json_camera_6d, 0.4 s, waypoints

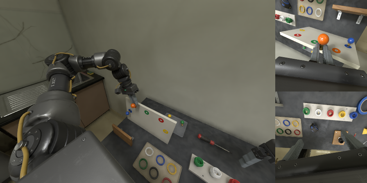R 403 245 284, 0 81 59, 95 19 -26, 110. L -16 70 578, 37 85 36, -70 0 72, 11. Base. Head 40 36. Camera 695, 0 -81 -59
{"right": {"position": [0.403, 0.245, 0.284], "rotation": [0.321, -0.558, 0.766, 0.947, 0.193, -0.256], "gripper": 0.110}, "left": {"position": [-0.016, 0.070, 0.578], "rotation": [-0.612, 0.520, -0.596, -0.699, -0.001, 0.716], "gripper": 0.011}, "base": [0.000, 0.000, 0.000], "head": [0.695, 0.634]}

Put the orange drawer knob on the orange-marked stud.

{"right": {"position": [0.404, 0.245, 0.285], "rotation": [0.321, -0.558, 0.766, 0.947, 0.193, -0.256], "gripper": 0.110}, "left": {"position": [-0.008, 0.084, 0.592], "rotation": [-0.570, 0.515, -0.640, -0.730, 0.039, 0.682], "gripper": 0.000}, "base": [0.000, 0.000, 0.000], "head": [0.695, 0.634]}
